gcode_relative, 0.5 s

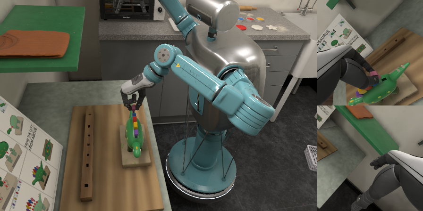R 461 -155 347, 0 0 -100, 100 0 0, 96, tips 15 -12 123, 21 106 124, 4 106 125. L 521 265 169, -2 0 -100, -100 3 2, 1, tips 15 -34 124, 16 -56 126, 6 -44 64. Base. Camera 643 907 720, -24 -73 -63, -97 25 8

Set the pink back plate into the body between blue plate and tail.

T2 G91 G1 X-1.3 Y-0.9 Z-8.1 A0.3 B0.3 C0.1 S0.0
